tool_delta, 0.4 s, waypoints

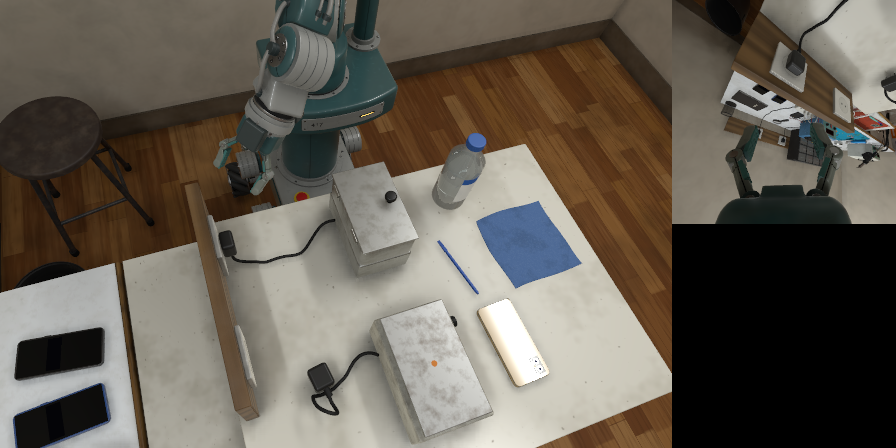R -108 590 390, -45 81 -37, 82 22 -53, 56. Base. Camera 838, 6 88 47, 100 -7 0

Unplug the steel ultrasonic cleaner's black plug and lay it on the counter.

R520530549520479536500
